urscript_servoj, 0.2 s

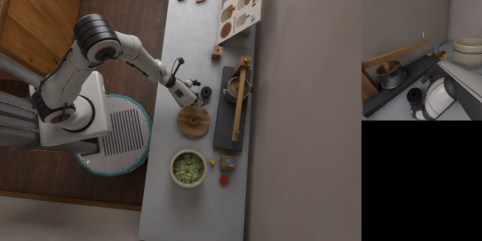R joints -17 42 125 78 -55 56, 654 21 64, 66 13 -74, 20 -98 0, 53, tips 21 15 177, 21 118 178, 9 62 105, -14 57 94, -30 55 85. Torso joints 586. Base. Camera 465 -282 1209, 4 16 -99, 98 -20 1
servoj([-0.2903, 0.7296, 2.1757, 1.3545, -0.9521, 0.9726])
rq_move(155)
set_thumb([0.021, 0.015, 0.177])
set_index([0.021, 0.118, 0.178])
set_middle([0.009, 0.062, 0.105])
set_ring([-0.014, 0.057, 0.094])
set_little([-0.030, 0.055, 0.085])
set_torso([0.586])
set_base([0.000, 0.000, 0.0000])

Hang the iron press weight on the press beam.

servoj([-0.2892, 0.7853, 2.1179, 1.3574, -0.9537, 0.9674])
rq_move(170)
set_thumb([0.021, 0.022, 0.177])
set_index([0.021, 0.113, 0.178])
set_ring([-0.014, 0.058, 0.094])
set_little([-0.031, 0.055, 0.084])
set_base([0.000, 0.000, 0.0002])
